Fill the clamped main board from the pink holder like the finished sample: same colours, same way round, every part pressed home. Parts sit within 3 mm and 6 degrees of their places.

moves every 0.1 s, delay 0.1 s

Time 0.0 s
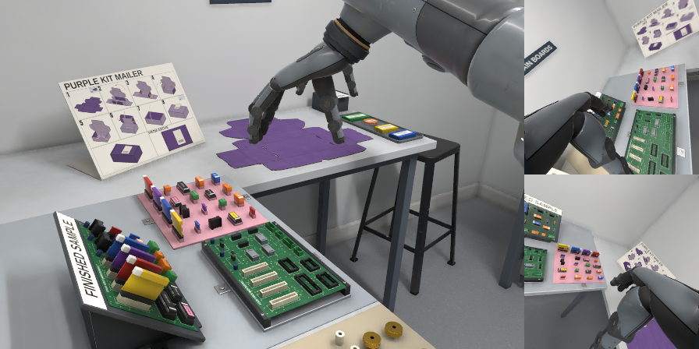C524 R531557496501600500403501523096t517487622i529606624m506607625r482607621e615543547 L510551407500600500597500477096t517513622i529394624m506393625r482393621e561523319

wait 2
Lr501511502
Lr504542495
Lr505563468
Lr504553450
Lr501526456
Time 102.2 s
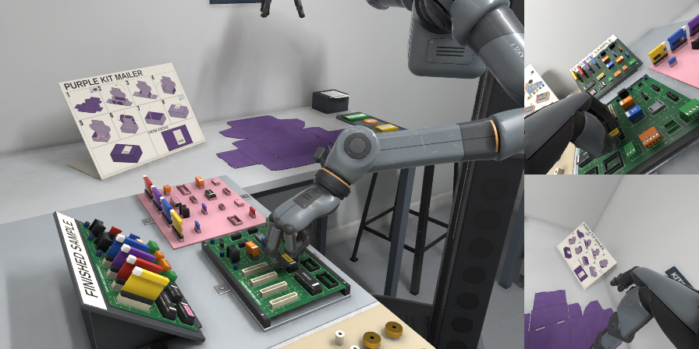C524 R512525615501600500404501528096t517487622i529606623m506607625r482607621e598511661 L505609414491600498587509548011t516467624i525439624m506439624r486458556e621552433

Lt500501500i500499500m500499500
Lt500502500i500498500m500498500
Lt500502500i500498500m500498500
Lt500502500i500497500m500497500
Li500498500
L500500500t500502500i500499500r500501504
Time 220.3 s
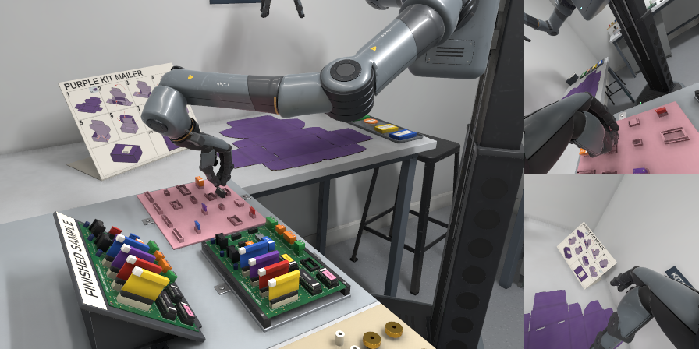C524 R512525615501600500404501528096t517487622i529606623m506607625r482607621e598511661 L471603477504600506441507420000t518457620i524444623m506446622r487460559e536545443

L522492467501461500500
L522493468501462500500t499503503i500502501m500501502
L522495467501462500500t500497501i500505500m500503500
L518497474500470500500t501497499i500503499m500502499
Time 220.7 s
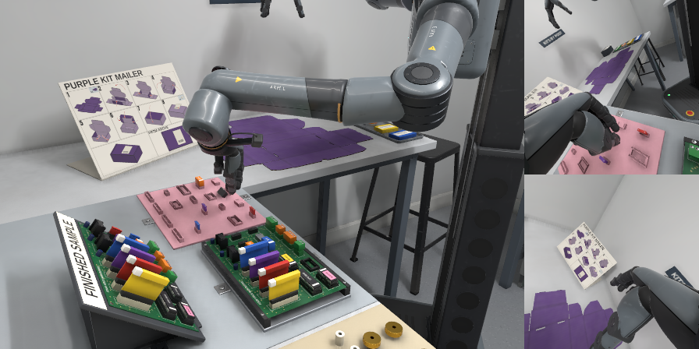C524 R512525615501600500404501528096t517487622i529606623m506607625r482607621e598511661 L480599464500600508493508401000t516462624i524444625m506446625r487460566e561542423

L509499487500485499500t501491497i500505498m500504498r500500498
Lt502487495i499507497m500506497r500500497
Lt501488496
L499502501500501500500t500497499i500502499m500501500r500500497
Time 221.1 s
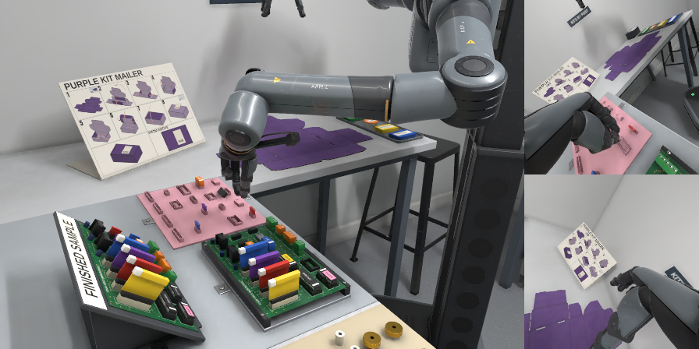C524 R512525615501600500404501528096t517487622i529606623m506607625r482607621e598511661 L485598458498600508520508402000t517458623i524448624m506450623r487460565e573539418

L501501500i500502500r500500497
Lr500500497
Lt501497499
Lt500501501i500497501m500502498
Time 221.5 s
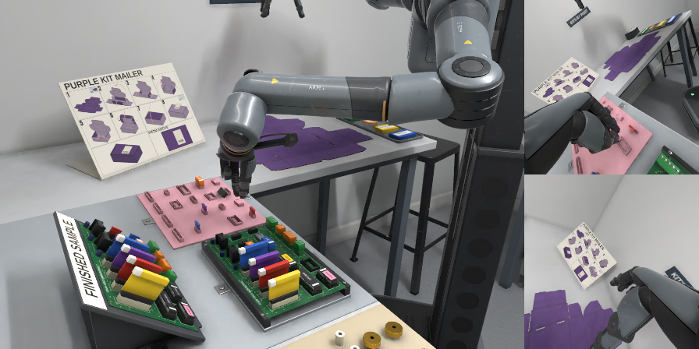C524 R512525615501600500404501528096t517487622i529606623m506607625r482607621e598511661 L485598458498600508520508402000t516459623i524447625m506450624r487460562e573539418

L499500501t500515503i501485503m500509488
Lt498536502i503467503m500512470r500500502
Lt498544499i504456499m500508462r500500504
Lt501536497m500498465r500500505
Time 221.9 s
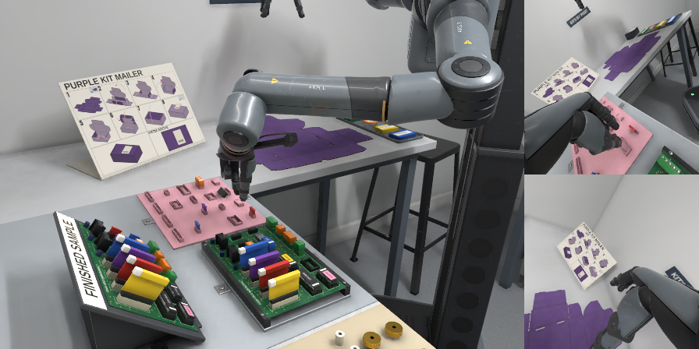C524 R512525615501600500404501528096t517487622i529606623m506607625r482607621e598511661 L484598458498600508520508402010t516472626i525433628m506459610r487460561e573539418

Lt502522496i502477495r500500504
Lt502511498
Lt501507498m500498498
Lt500504499m500499499
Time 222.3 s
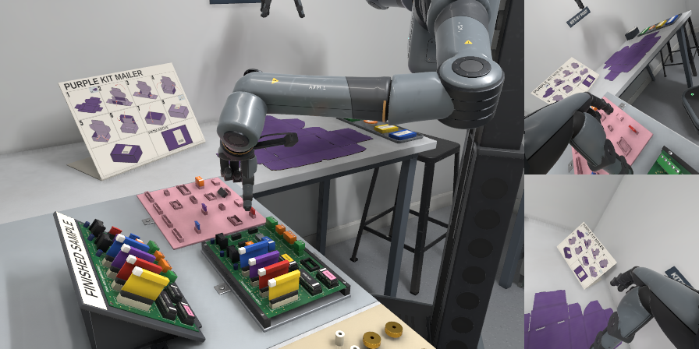C524 R512525615501600500404501528096t517487622i529606623m506607625r482607621e598511661 L485598458498600508520508402066t517509623i529396624m506457576r487460566e573539418

hold
hold
L497497507499496503500t500489502i499509502
L494494517498492506500t500484502i499514502
